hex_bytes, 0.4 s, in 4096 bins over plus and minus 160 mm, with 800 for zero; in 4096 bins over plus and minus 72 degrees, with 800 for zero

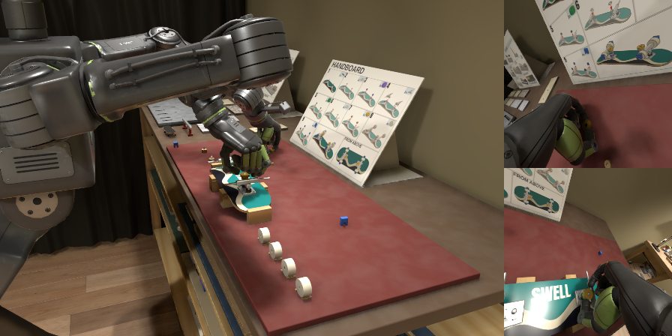R -19 347 840, 0 100 0, 95 0 -32, 13, tips 17 27 107, 18 66 108, 7 43 74, -10 40 66, -22 39 60. L 53 417 1196, 0 100 0, -49 0 -87, 5, tips 18 -31 106, 18 -61 108, 6 -43 66, -10 -40 58, -21 -40 53. Base. Camera 425, 0 36 93, 100 1 0

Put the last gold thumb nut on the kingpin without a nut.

7FC7FE7C6800800800C7A7FE7B28007F184C7FF8008008008008008008008008008038027DA800800800FFF8008008008008008008007F37ED800800800800800800800800800
